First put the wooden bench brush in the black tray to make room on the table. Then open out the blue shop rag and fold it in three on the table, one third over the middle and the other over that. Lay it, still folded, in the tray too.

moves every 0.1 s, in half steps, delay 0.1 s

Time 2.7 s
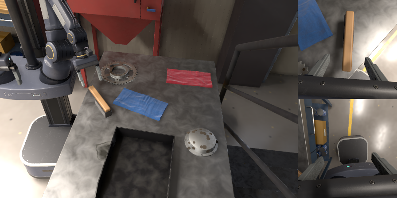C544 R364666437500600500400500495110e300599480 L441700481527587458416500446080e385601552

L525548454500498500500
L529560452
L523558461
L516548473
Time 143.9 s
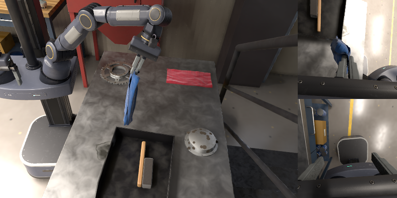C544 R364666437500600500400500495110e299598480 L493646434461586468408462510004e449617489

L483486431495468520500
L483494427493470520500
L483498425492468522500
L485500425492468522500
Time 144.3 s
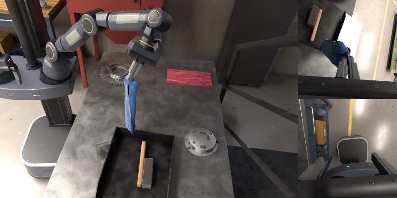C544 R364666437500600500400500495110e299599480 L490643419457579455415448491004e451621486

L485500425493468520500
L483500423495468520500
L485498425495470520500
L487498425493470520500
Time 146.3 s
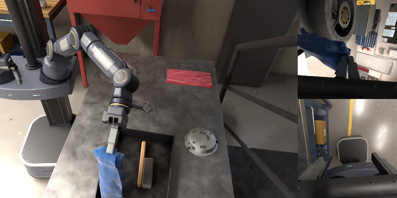C544 R364666437500600500400500495110e299599480 L479655351484546412492411455003e443627466

hold
hold
hold
hold
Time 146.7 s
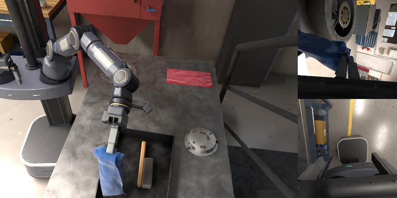C544 R364666437500600500400500495110e299599480 L479655351484546412492411455003e443627466

hold
hold
hold
hold
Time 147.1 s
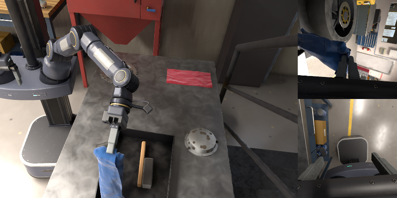C544 R364666437500600500400500495110e299599480 L479655351484546412492411455003e443627466

hold
hold
L498524502
L498552502
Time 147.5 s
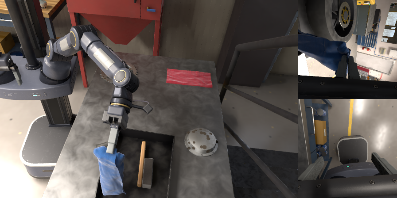C544 R364666437500600500400500495110e299599480 L479655351484546412492411455003e443627467

L501568514504500500500
L502570530508500499500e501494508
L505566548514498497500
L506562561520500497500
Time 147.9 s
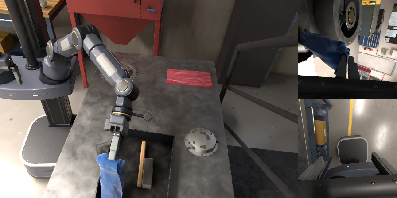C544 R364666437500600500400500495110e299598480 L480671355485550414491413451003e444625469

L509558565526500496500
L509560567532500494500
L507560569535500492500
L507558567534500494500
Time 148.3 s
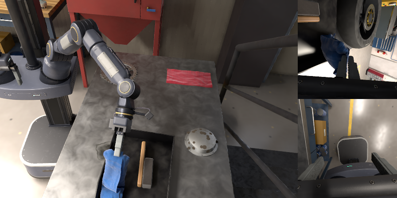C544 R364666437500600500400500495110e299598480 L482683367487564425489423437003e443623471

L509556565536500495500
L510554563536500495500
L506550559536500495500
L506546555537500493500
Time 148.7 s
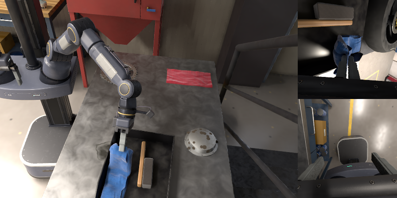C544 R364666437500600500400500495110e299598480 L485696381490582444486443419003e441622469

L506540551537500493500
L506540551536500495500
L506544551534500494500
L507546549532500494500
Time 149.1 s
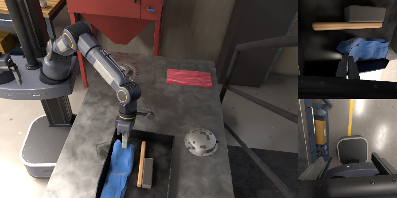C544 R364666437500600500400500495110e299598480 L487707394495596472483472406003e438626463

L503544538524500496500
L500542524516500497500
L499538516510500497500
L499528510506500498500
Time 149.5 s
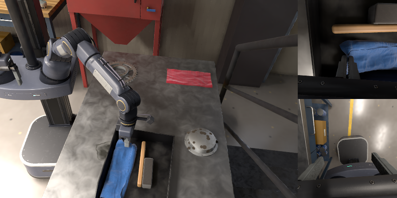C544 R364666437500600500400500495110e299598480 L488716401497599487483487402003e437629459

L498514506
hold
hold
hold
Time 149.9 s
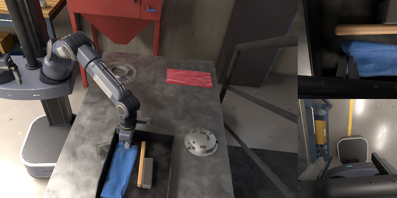C544 R364666437500600500400500495110e299598480 L488720402498599490483490402003e437631458

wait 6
L498498502500500500532
hold
hold
hold
hold
hold
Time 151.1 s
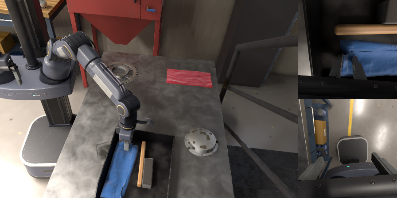C544 R364666437500600500400500495110e299598480 L488721402498599490483490402029e437631458

hold
hold
L498466504
L500434506
L499412512
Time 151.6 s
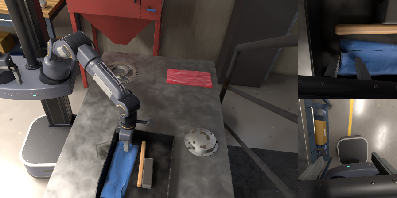C544 R364666437500600500400500495110e299598480 L489718402498599490483490402035e437630459

L501400520
L504402532
L505404544
L506406553
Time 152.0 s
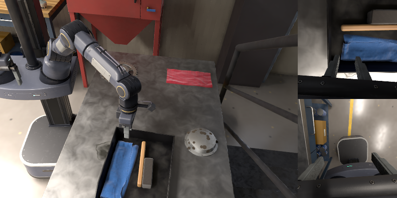C544 R364666437500600500400500495110e299598480 L489695407498599490483490402035e435619468

L506410553
L505424544
L502446532
L501470518
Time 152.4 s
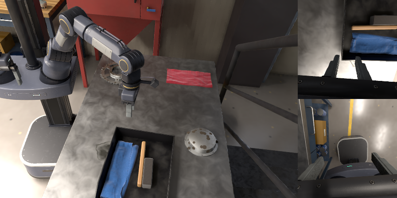C544 R364666437500600500400500495110e299598480 L491678417498599490483490402035e434613476

hold
hold
hold
hold
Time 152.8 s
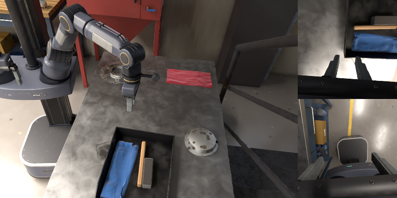C544 R364666437500600500400500495110e299598480 L491676419498599490483490402035e434612476

hold
hold
hold
hold
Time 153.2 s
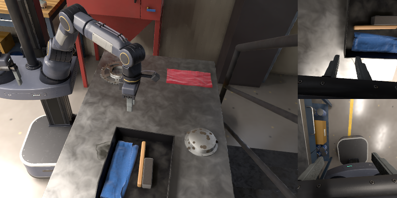C544 R364666437500600500400500495110e299598480 L491676419498599490483490402035e434612476

hold
hold
hold
hold
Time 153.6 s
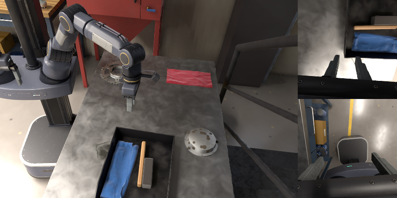C544 R364666437500600500400500495110e299598480 L491676419498599490483490402035e434612476

done
